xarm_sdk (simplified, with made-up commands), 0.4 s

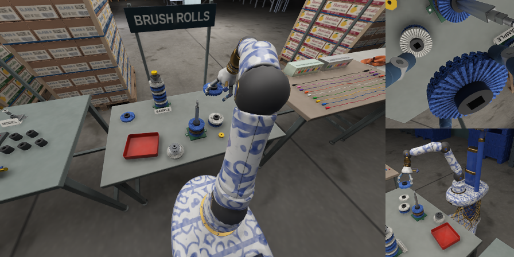R 549 -169 316, 32 19 -93, 80 47 37, 103, tips 0 -54 148, 56 24 147, -58 26 147. Base. Head -17 50. Camera 14 129 724, 61 -19 -77, -29 -96 0
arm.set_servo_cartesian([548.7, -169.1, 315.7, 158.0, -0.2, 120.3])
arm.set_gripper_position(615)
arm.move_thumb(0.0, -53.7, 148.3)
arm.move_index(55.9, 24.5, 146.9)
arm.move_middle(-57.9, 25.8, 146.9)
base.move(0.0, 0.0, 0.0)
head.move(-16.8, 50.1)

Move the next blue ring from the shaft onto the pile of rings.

arm.set_servo_cartesian([567.7, -237.2, 258.8, 157.7, 0.0, 119.9])
arm.set_gripper_position(526)
arm.move_thumb(0.0, -54.3, 148.6)
arm.move_index(35.8, 20.7, 147.1)
arm.move_middle(-38.1, 21.8, 147.5)
base.move(-0.1, 0.2, 0.0)
head.move(-16.7, 50.0)
